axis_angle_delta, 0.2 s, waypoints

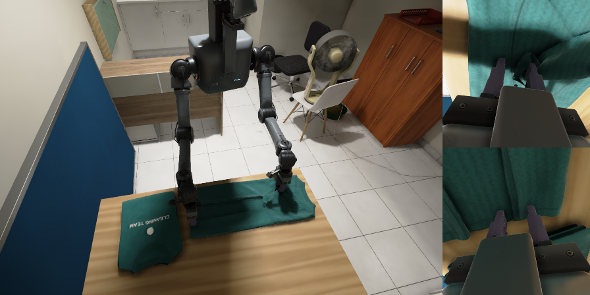R 628 -388 810, 16 -3 -99, 97 -20 16, 36. L 621 113 817, 13 -2 -99, 98 -17 13, 36. Base. Camera 1085 -424 1838, -62 25 -75, 36 93 1

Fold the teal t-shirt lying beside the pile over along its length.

right position: 0.0 0.0 0.1; rotation: -0.05 1.00 -0.03 0.3
left position: -0.2 -0.1 0.0; rotation: -0.30 0.95 0.01 0.5
base: 0.0 0.0 0.0
